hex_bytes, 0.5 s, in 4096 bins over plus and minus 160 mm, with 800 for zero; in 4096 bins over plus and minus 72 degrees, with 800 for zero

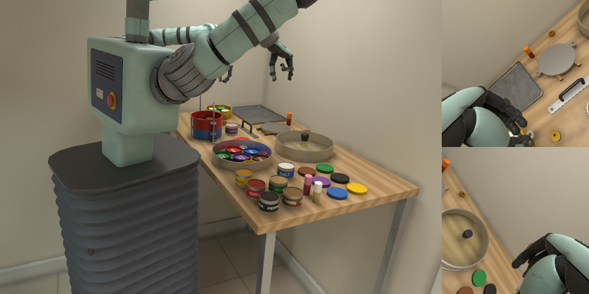R 202 197 1073, 8 98 -20, 92 0 39, 28, tips 12 11 105, 12 67 105, 6 36 62. L 17 288 1465, -18 98 -12, -84 -21 -50, 9, tips 13 -28 103, 20 -50 105, 5 -50 105. Base. Camera 503, 1 38 92, 100 -3 0

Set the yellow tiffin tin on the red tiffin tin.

8048017FF800800800A4280080080080080080080080080039B5D86F173D7F9812D9C80082C80B8067E58047FD7E3810800800800
